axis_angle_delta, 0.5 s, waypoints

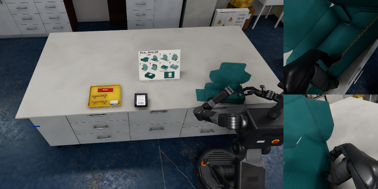R 507 -139 58, 18 76 -62, 94 -31 -10, 38, tips 12 23 123, 24 76 126, 6 75 125, -10 40 66, -21 40 59. L 454 63 18, -12 3 -99, -93 34 13, 42, tips 15 -13 125, 23 -69 124, 6 -73 123, -10 -41 64, -22 -39 59. Base. Camera -690 865 1466, 65 -2 -76, -3 -100 0

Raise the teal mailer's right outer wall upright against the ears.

right position: -0.7 0.5 0.0; rotation: 0.17 0.78 -0.61 1.6; gripper: 5.3; thumb: 0.8 -1.6 0.2; index: 0.1 0.0 0.0; middle: 0.0 0.0 0.0; ring: 0.0 0.0 -0.1; little: 0.0 0.0 0.1
left position: -0.3 0.1 -1.4; rotation: 0.38 0.92 -0.05 2.4; gripper: 4.5; thumb: 0.0 -0.2 0.0; index: 0.0 -0.5 0.1; middle: 0.0 -0.3 0.2; little: 0.0 0.0 -0.1
base: 0.0 0.0 0.0
